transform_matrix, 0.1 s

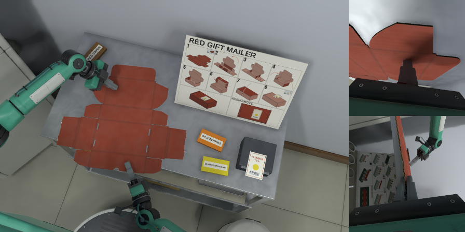R 406 27 2, 75 66 -1, 1 0 100, 3. L 686 192 18, 8 -57 -82, 99 10 2, 0. Base. Camera 205 -214 1263, 33 10 -94, 31 -95 1
right matrix: -0.658 0.006 0.753 0.406 0.753 0.003 0.658 0.027 0.002 1.000 -0.006 0.002; gripper: 0.003
left matrix: -0.071 0.994 0.077 0.686 0.814 0.102 -0.572 0.192 -0.577 0.023 -0.817 0.018; gripper: 0.000
base: 0.000 0.000 0.000

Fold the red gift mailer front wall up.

right matrix: -0.655 0.110 0.748 0.408 0.754 0.023 0.657 0.027 0.055 0.994 -0.098 0.005; gripper: 0.000
left matrix: -0.073 0.994 0.075 0.686 0.817 0.103 -0.568 0.192 -0.572 0.020 -0.820 0.013
